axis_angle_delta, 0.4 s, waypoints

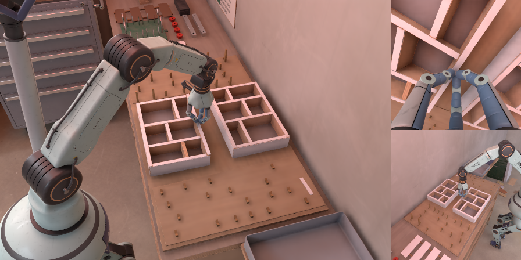R 464 299 87, -5 2 -100, 100 -1 -5, 1, tips 0 -10 147, 6 5 146, -6 5 146. Base. Camera 197 -683 1079, 17 67 -72, 97 -25 0

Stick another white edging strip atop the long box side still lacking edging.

position: 0.0 -0.1 -0.8; rotation: -0.69 0.68 0.26 0.6; gripper: 0.0; thumb: 0.0 0.5 -0.3; index: -0.3 -0.3 -0.2; middle: 0.3 -0.3 -0.2
base: 0.0 0.0 0.0
